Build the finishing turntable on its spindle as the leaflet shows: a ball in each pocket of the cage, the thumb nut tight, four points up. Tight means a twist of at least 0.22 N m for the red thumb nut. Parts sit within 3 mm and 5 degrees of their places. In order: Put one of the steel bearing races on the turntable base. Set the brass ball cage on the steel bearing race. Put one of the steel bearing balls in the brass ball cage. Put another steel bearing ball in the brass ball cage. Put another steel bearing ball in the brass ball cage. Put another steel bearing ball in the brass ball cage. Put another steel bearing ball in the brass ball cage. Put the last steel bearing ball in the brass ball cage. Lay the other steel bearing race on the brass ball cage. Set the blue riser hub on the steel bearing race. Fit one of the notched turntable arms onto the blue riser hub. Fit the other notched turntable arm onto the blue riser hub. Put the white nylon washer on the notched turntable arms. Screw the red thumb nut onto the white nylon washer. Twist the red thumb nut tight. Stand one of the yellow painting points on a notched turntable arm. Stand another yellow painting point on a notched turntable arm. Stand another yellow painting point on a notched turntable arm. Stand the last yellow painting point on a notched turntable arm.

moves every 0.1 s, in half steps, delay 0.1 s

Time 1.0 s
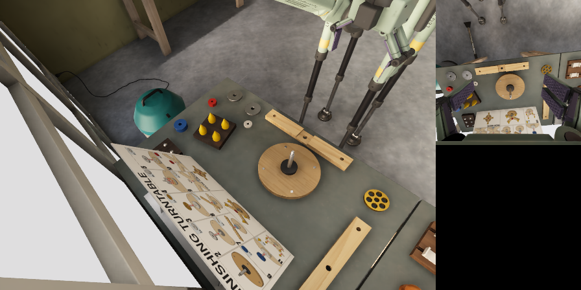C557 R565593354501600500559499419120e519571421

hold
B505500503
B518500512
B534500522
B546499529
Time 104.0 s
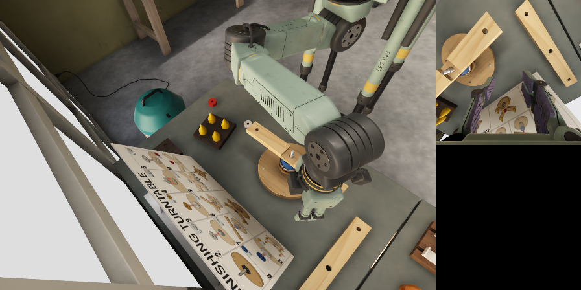C557 R531631290498600503508504400053e506589372

R510522436497462500500
R508524434499462498500
R510524433499464498500
R510528427497464500500
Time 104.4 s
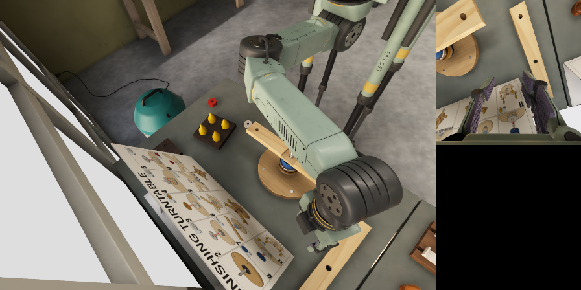C557 R533635276499600502535503407053e514591360

R512532426497464500500
R512536426497466500500
R509540431497470500500
R507536451497478500500
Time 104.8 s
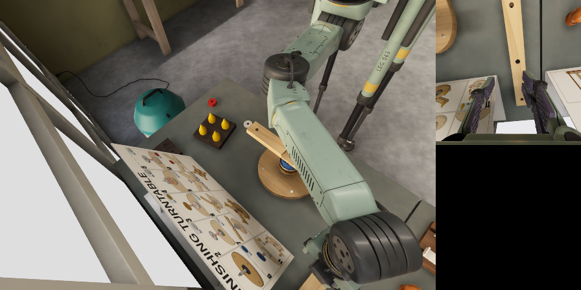C557 R536642260500600502559501419053e528596347

R504530473497486500500
R500516490
R500504497498498501500
hold
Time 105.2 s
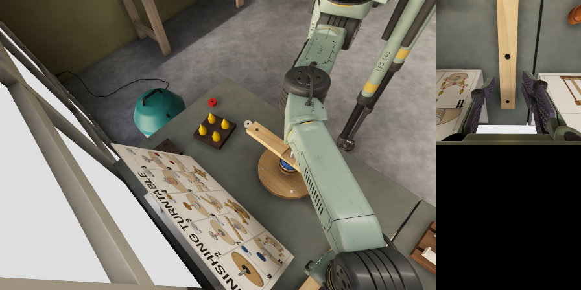C557 R537648253501600501568500427053e536600342

hold
R496518498
R494536499
R496548501
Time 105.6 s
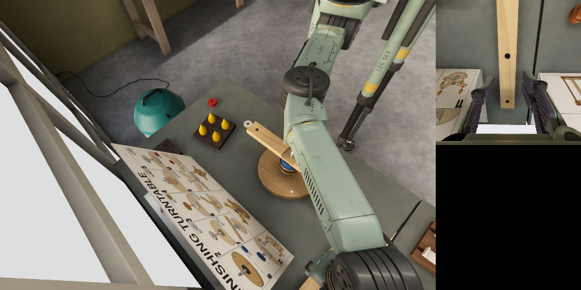C557 R537650252500600500569500427053e535600342

R498546501
R499536498
R500524500
R500512500
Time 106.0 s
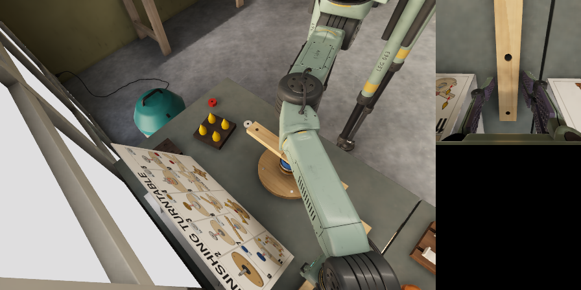C557 R536660252500600500569500427054e533606342

hold
hold
R500500500500500500479
hold
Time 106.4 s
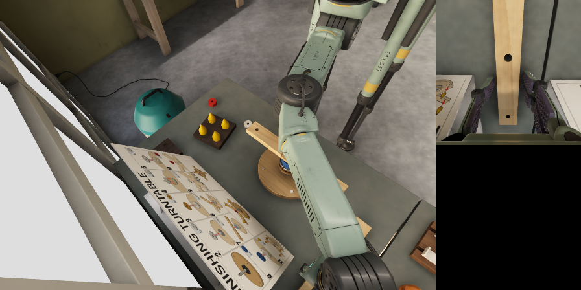C557 R536661252500600500569500427053e533606342

hold
hold
hold
hold
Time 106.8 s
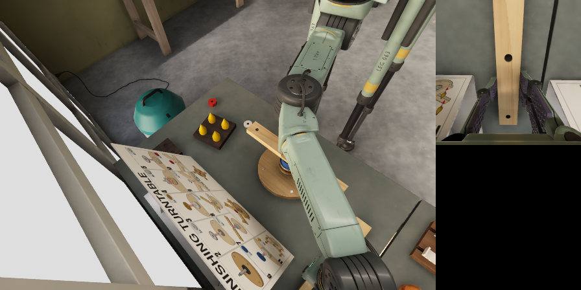C557 R536661252500600500569500427039e533606342

R500494500
R501472502500500500490
R505446506
R519422520
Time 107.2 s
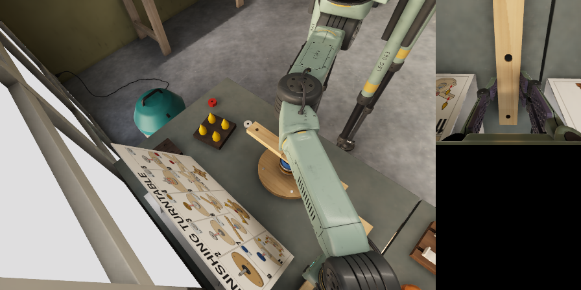C557 R537655253500600500569500427039e533603343

R532412536
R540414553
R538426569
R524438584502502499500
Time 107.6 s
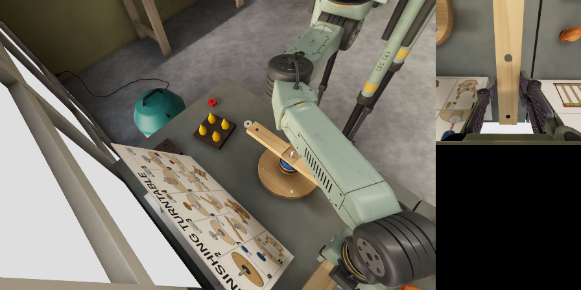C557 R544639262499600499569500427039e527595348

R507448592
R490458598
R474466601
R460476600
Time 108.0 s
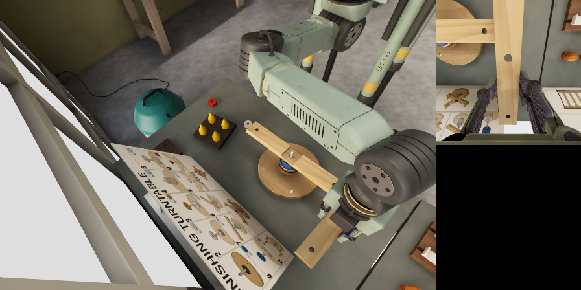C557 R544628282499600499568500427039e514588362

R453482600
R447488597
R445496594
R443508592e460500600
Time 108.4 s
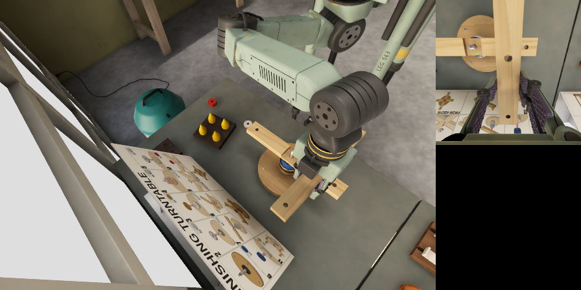C557 R533625303499600499568500427039e501587381

R447518584e471490598
R466526553e483498565
R483528527e490510532
R493520508e495508509
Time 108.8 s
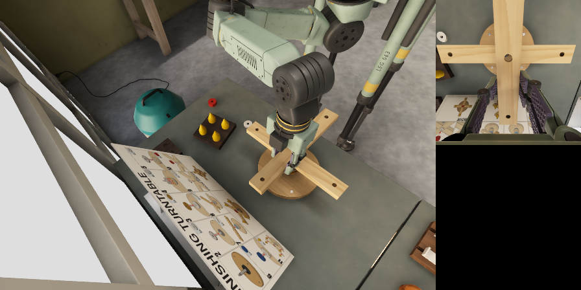C557 R524629318500600499568500427039e495586401

R498508501
hold
hold
R500512500499500498500
R500524500
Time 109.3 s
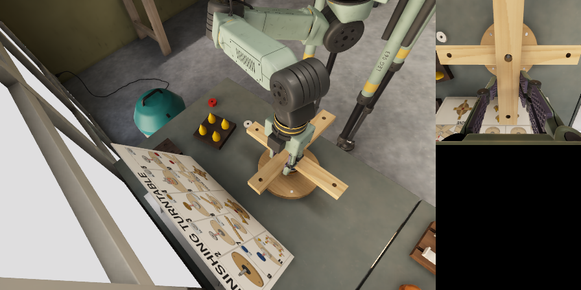C557 R524631319500600500568500427039e494587402

R500530500500500497500
R500530500
R500524500
R500516500
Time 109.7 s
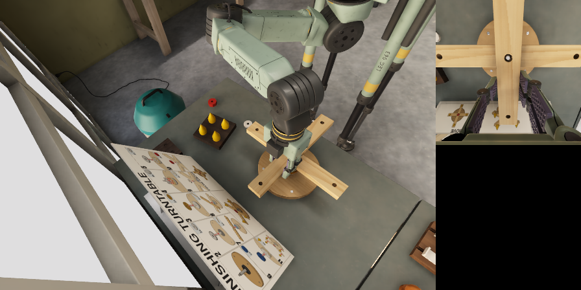C557 R524637319501600500568499427039e493591402

hold
hold
R500496500
R500488500
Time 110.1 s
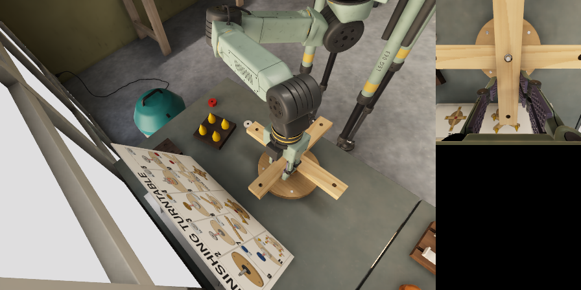C557 R524639319502600500568499427039e492592402

R500484500
R500484500
hold
hold
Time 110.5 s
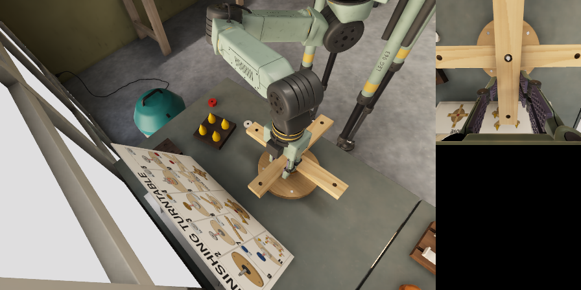C557 R524636319501600500568499427039e493590402

hold
R500506500501498502500
R500512500503496503500
R502514499
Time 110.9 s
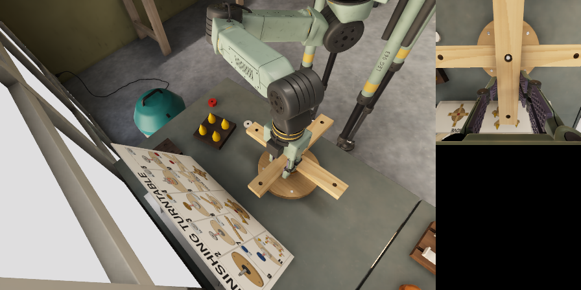C557 R524636319501600500568500427039e493590402

R500514500
hold
R500502500
hold
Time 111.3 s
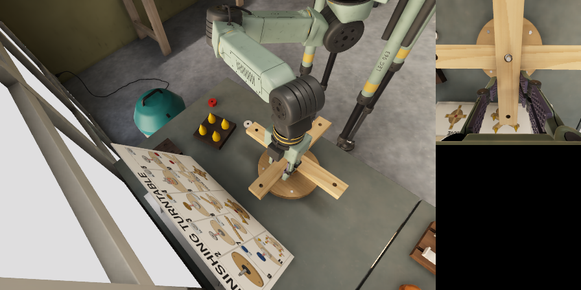C557 R524639319500600501569501428039e493591402

hold
R500504500
R500508500500502500500
R500508500
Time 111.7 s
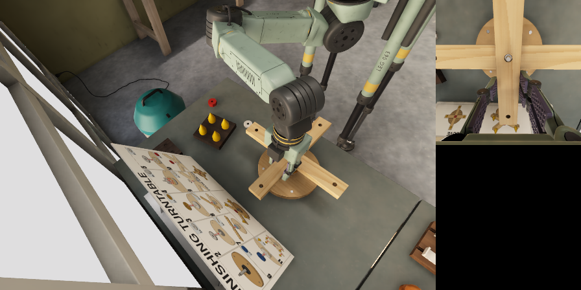C557 R524640319500600501569501428039e493592401

R498504501500500500510
hold
R500500500
hold
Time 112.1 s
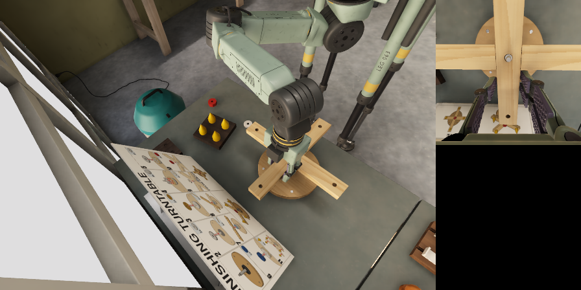C557 R524641319500600501569501427049e493592402

R500496500
R500476500
R502454506500502500493
R509440526
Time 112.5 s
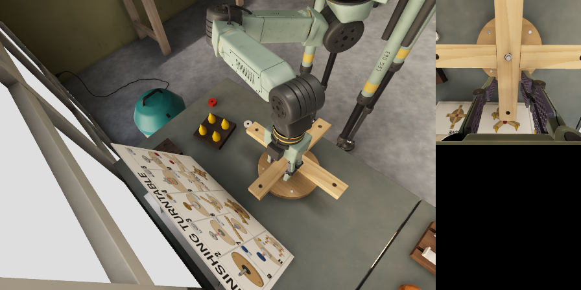C557 R524637319500600501569501427049e493591402

R513436551500500500500
R516454574
R519478590
R515498598
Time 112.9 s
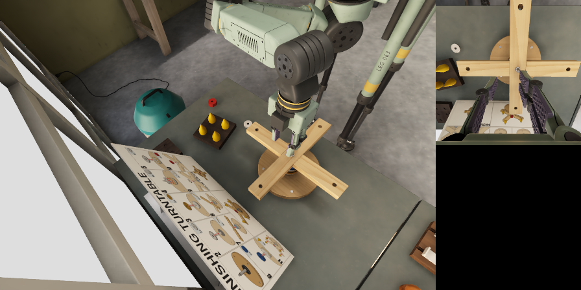C557 R527626332499600500568501427042e493586410

R508510599
R498522599e506504606
R491530597e516498615
R481536590e516520608
